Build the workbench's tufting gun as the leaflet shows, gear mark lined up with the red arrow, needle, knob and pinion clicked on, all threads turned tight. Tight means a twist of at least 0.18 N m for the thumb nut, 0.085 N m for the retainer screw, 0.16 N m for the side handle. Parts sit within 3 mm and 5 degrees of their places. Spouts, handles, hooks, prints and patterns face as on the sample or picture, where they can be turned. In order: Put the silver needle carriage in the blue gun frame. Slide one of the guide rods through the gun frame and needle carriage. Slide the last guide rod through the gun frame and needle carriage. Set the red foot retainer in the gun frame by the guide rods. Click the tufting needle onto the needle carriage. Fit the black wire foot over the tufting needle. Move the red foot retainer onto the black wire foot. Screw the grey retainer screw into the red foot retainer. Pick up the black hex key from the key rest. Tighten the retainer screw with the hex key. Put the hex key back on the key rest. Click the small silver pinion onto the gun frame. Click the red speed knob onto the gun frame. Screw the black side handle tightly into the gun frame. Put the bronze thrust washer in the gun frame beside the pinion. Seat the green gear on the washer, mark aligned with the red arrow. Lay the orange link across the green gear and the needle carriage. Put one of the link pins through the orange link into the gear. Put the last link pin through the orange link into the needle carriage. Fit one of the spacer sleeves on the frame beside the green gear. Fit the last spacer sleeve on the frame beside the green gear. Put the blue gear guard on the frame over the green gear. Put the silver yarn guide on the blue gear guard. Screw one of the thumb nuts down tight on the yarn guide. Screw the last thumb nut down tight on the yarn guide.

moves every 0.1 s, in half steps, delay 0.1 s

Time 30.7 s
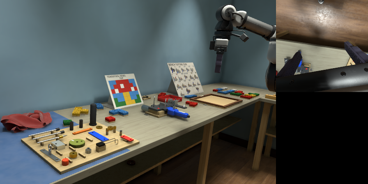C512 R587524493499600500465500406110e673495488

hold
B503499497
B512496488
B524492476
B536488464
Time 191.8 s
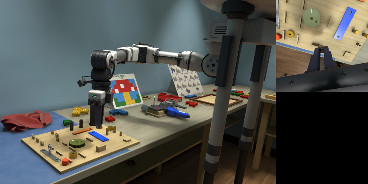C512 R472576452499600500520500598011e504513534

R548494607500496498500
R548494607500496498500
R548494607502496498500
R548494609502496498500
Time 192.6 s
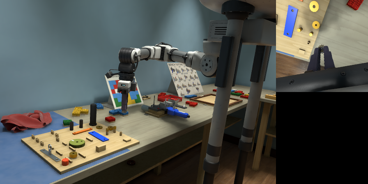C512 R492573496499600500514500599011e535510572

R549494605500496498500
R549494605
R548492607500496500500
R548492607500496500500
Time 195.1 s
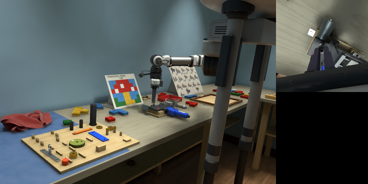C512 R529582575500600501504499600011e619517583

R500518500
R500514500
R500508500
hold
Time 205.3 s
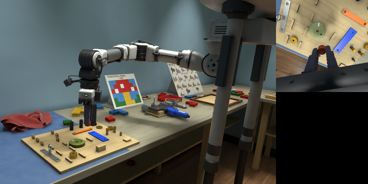C512 R461577454499600500501500600020e503510532

R538496608
R542496607
R547496606500502498500
R549494605
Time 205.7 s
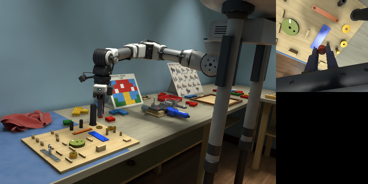C512 R469576476499600500501500600020e514508552

R551494603
R554494600
R558496599
R561496597e598496566
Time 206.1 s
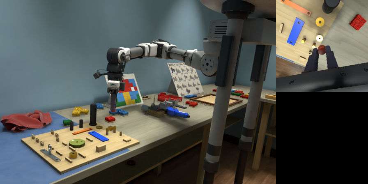C512 R480574497499600500502500600020e531506569

R563496596e605498562
R568494593500502500500e609500552
R570494591
R575496588
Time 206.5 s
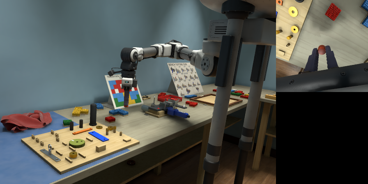C512 R493573517499600500503500600020e553506582

R575496586
R578496582
R581494581502502498500
R583494579
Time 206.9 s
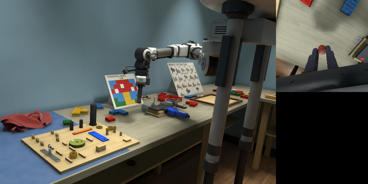C512 R509572534499600500503500600020e579505588

R586496576
R589496572
R591496571e638508469
R591494569
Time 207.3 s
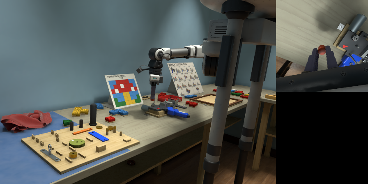C512 R527571549499600501503499600020e607504586

R594494567498502498500
R593496563
R591498563
R580508554
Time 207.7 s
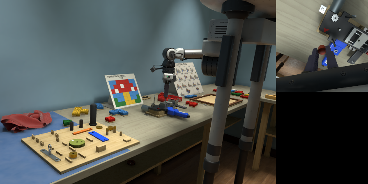C512 R546570563500600500504500600020e634505575

R566520545
R545540530
R526550520
R510544508
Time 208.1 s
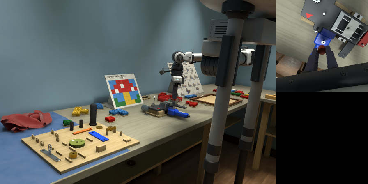C512 R559576571500600500504500600020e648508564

R503530503
R500514500
hold
hold
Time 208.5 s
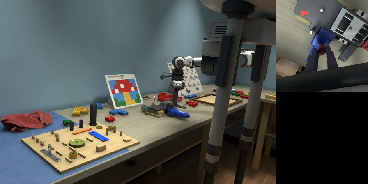C512 R559581572500600500504500600020e649511564

R498510498
R498518498
R498522498500500502500
R500520500
R500518500
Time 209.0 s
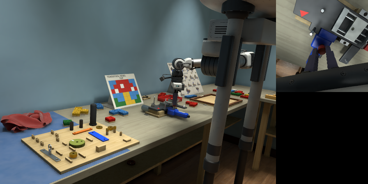C512 R559584571500600500504500600020e649513564

R500514500
hold
R500502500
hold
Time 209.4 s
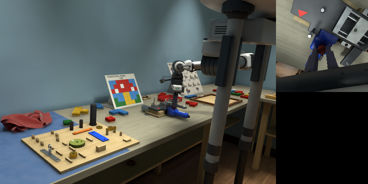C512 R559587571499600500504500600020e649514564

hold
R500502500500500500510
R500502500500500500507
hold
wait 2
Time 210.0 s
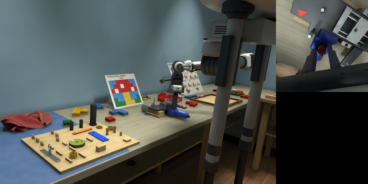C512 R559587571499600500504500600027e649514564

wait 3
R500492500e502502498
R500484500e500500498
R500484500
R500488500
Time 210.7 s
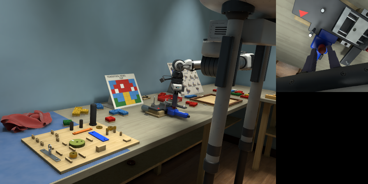C512 R559585571499600500504500600027e649514564

hold
hold
R500500500500500500473
hold
hold
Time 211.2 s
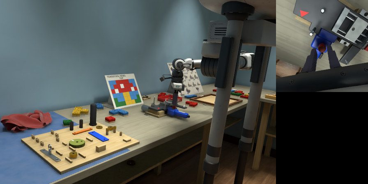C512 R559584571499600500504500600027e649514564

hold
hold
hold
hold
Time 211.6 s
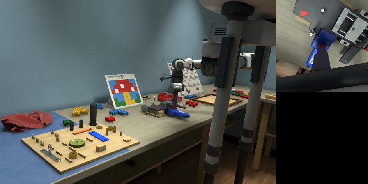C512 R559584571499600500504500600000e649514564

hold
R500510500
R500518500
R500522500
R500524500
R500528500
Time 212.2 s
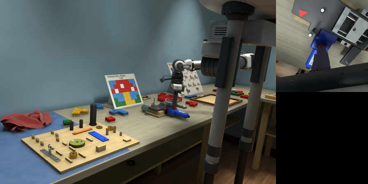C512 R559586571499600500504500600000e649515564

R500532500
R500534500
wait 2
R500512500
R498488500
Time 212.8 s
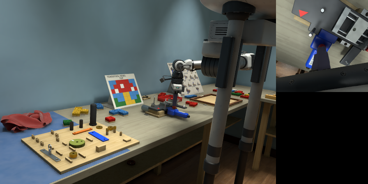C512 R559586571499600501504499600000e649515564

R495454497
R486422491500496500540
R467422481500492500540
R447442470500488500540
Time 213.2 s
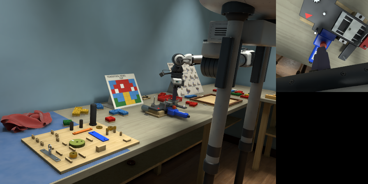C512 R557575570499600500503500600000e648510564

R425464459500482500537
R411478450500478500500
R402486444500478500500e381492566
R400488443500478500500e375492559
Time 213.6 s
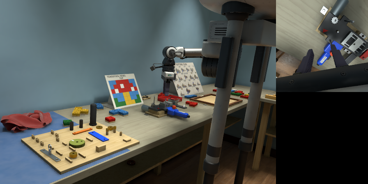C512 R541568562500600500490500599044e634504575

R400490441500476500500e369492549
R400490441500476500500e367492539
R402490442500476500500
R402488442500478502500
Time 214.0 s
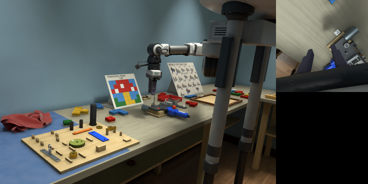C512 R521566550500600500474500596044e607502585

R403488440500478502500
R403488438500476502500
R403490438500476500500
R403490438500476500500
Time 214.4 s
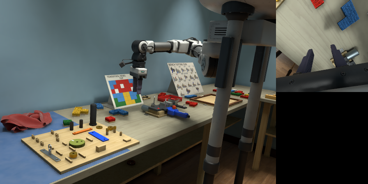C512 R501563538500600500458500591044e580500587

R403488436500478502500
R406488435500478502500
R406488435500478502500
R406490435500476500500
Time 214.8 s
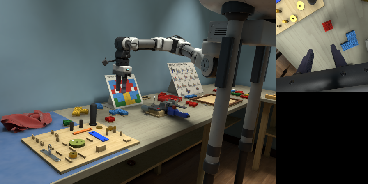C512 R481561525500600500444500583044e555499581

R408490435500476502500
R411492438500478502500
R422502446500482502500
R436518455500484502500
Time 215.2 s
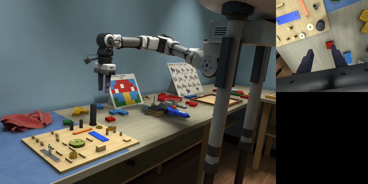C512 R462559512500600500432500573044e535500570

R457538470500490502500
R475550482500494500500
R489544494
R497528497
